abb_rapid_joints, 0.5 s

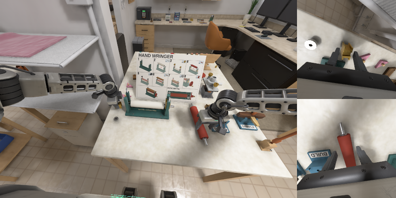R joints 93 55 -126 109 -101 58 -127, 382 -262 55, 0 0 -100, -8 100 0, 60. L joints 79 41 -108 85 72 -59 -28, 515 230 42, 20 3 -98, 97 16 20, 42. Torso joints 469. Base. Head 4 48. Camera 119 6 540, 67 5 -74, 7 -100 0
T_ROB_R: MoveAbsJ [92.5,54.5,-125.7,109.5,-100.8,58.2,-126.8], vmax, fine, tool0;
T_ROB_R: g_MoveTo 59.5;
T_ROB_L: MoveAbsJ [78.9,40.6,-107.6,85.2,71.6,-58.6,-27.8], vmax, fine, tool0;
T_ROB_L: g_MoveTo 42.2;
Set_torso [469.0];
Set_base [0.0,0.0,0.0];
Set_head [4.1,48.0];

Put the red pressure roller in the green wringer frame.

T_ROB_R: MoveAbsJ [85.6,53.1,-123.1,105.7,-104.4,55.9,-126.5], vmax, fine, tool0;
T_ROB_L: MoveAbsJ [78.3,40.3,-107.7,84.5,70.8,-57.8,-27.5], vmax, fine, tool0;
T_ROB_L: g_MoveTo 0.5;
Set_base [-0.2,0.0,0.0];
